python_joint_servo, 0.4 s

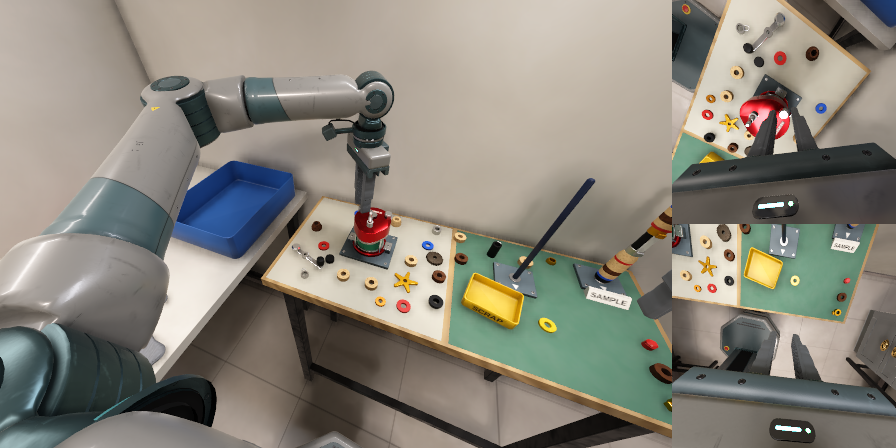R joints 120 52 -91 126 -61 98 71, 435 -246 1047, 0 0 -100, 8 -100 0, 29. L joints 100 38 -94 97 98 -91 -166, 628 206 913, 0 0 -100, 71 70 0, 27. Torso joints 588. Base. Camera 130 36 1319, 66 33 -68, 44 -90 0
right.servo_j([2.101, 0.916, -1.586, 2.197, -1.072, 1.703, 1.237])
right.gripper.move(0.029)
left.servo_j([1.741, 0.664, -1.633, 1.700, 1.702, -1.596, -2.897])
left.gripper.move(0.027)
torso.move(0.588)
base.move(0.000, 0.000, 0.000)

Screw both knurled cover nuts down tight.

right.servo_j([2.102, 0.916, -1.586, 2.196, -1.071, 1.704, 1.236])
left.servo_j([1.803, 0.622, -1.676, 1.678, 1.756, -1.579, -2.011])
